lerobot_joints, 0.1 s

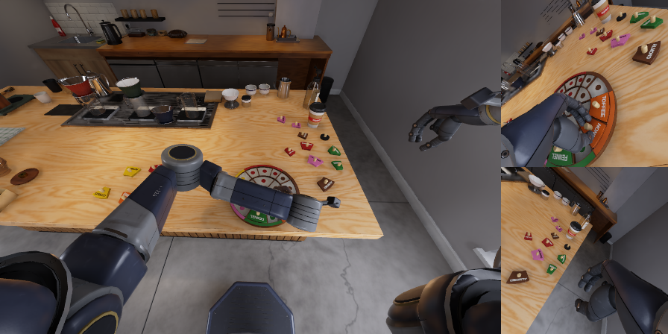R joints 70 76 -39 85 65 -100 -2, 484 -464 1221, 0 0 -100, 100 0 0, 20, tips 15 29 124, 24 64 125, 6 64 125, -10 40 66, -21 39 60. L joints -11 75 -97 92 41 -100 115, 393 -102 984, 0 0 -100, -98 -20 0, 15, tips 15 -32 124, 24 -61 125, 6 -61 125, -10 -41 66, -22 -39 59. Torso joints 674. Base. Camera 111 0 1532, 65 2 -76, 3 -100 0
{"right_j1.pos": 69.9, "right_j2.pos": 75.8, "right_j3.pos": -39.4, "right_j4.pos": 85.2, "right_j5.pos": 65.3, "right_j6.pos": -99.6, "right_j7.pos": -2.1, "right_grip.pos": 21, "right_thumb_x.pos": 15.0, "right_thumb_y.pos": 29.1, "right_thumb_z.pos": 124.0, "right_index_x.pos": 23.6, "right_index_y.pos": 64.3, "right_index_z.pos": 125.3, "right_middle_x.pos": 5.9, "right_middle_y.pos": 64.3, "right_middle_z.pos": 125.0, "right_ring_x.pos": -10.0, "right_ring_y.pos": 40.2, "right_ring_z.pos": 66.3, "right_little_x.pos": -21.5, "right_little_y.pos": 39.3, "right_little_z.pos": 59.7, "left_j1.pos": -10.6, "left_j2.pos": 75.1, "left_j3.pos": -97.3, "left_j4.pos": 92.2, "left_j5.pos": 41.3, "left_j6.pos": -100.0, "left_j7.pos": 115.1, "left_grip.pos": 15, "left_thumb_x.pos": 14.8, "left_thumb_y.pos": -31.6, "left_thumb_z.pos": 124.2, "left_index_x.pos": 24.0, "left_index_y.pos": -61.4, "left_index_z.pos": 124.9, "left_middle_x.pos": 6.1, "left_middle_y.pos": -61.3, "left_middle_z.pos": 125.2, "left_ring_x.pos": -9.7, "left_ring_y.pos": -40.6, "left_ring_z.pos": 65.6, "left_little_x.pos": -21.7, "left_little_y.pos": -38.9, "left_little_z.pos": 59.3, "t1.pos": 674.2, "forward.pos": 0.0, "left.pos": 0.0, "turn_left.pos": 0.0}

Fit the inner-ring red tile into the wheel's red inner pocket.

{"right_j1.pos": 69.9, "right_j2.pos": 75.8, "right_j3.pos": -39.4, "right_j4.pos": 85.2, "right_j5.pos": 65.3, "right_j6.pos": -99.6, "right_j7.pos": -2.1, "right_grip.pos": 21, "right_thumb_x.pos": 15.1, "right_thumb_y.pos": 29.0, "right_thumb_z.pos": 124.0, "right_index_x.pos": 23.6, "right_index_y.pos": 64.2, "right_index_z.pos": 125.0, "right_middle_x.pos": 5.9, "right_middle_y.pos": 64.4, "right_middle_z.pos": 125.0, "right_ring_x.pos": -10.1, "right_ring_y.pos": 40.9, "right_ring_z.pos": 66.0, "right_little_x.pos": -21.3, "right_little_y.pos": 39.3, "right_little_z.pos": 59.8, "left_j1.pos": -10.6, "left_j2.pos": 75.3, "left_j3.pos": -97.1, "left_j4.pos": 92.3, "left_j5.pos": 41.4, "left_j6.pos": -100.3, "left_j7.pos": 114.9, "left_grip.pos": 16, "left_thumb_x.pos": 15.0, "left_thumb_y.pos": -30.3, "left_thumb_z.pos": 124.3, "left_index_x.pos": 24.0, "left_index_y.pos": -62.9, "left_index_z.pos": 124.9, "left_middle_x.pos": 6.1, "left_middle_y.pos": -62.8, "left_middle_z.pos": 125.2, "left_ring_x.pos": -9.8, "left_ring_y.pos": -40.6, "left_ring_z.pos": 65.7, "left_little_x.pos": -21.5, "left_little_y.pos": -38.9, "left_little_z.pos": 59.3, "t1.pos": 674.2, "forward.pos": -0.1, "left.pos": -0.1, "turn_left.pos": 0.0}
